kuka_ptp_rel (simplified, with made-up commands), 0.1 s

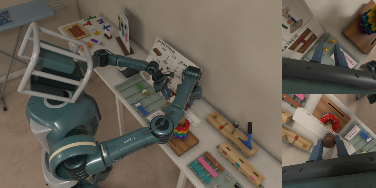R joints 93 0 -82 45 -93 98 160, 581 -6 1056, -1 2 -100, -91 41 1, 32. L joints 63 45 -70 84 -104 58 -10, 590 206 909, 37 -35 -86, -69 -72 0, 28. Torso joints 430. Base. Camera 134 -651 1932, 22 65 -72, 95 -32 -1

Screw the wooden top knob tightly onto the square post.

R: PTP_REL {A1 0.04, A2 0.05, A3 -0.12, A4 0.25, A5 -0.15, A6 -0.07, A7 0.30}
R: GRIP(42.9)
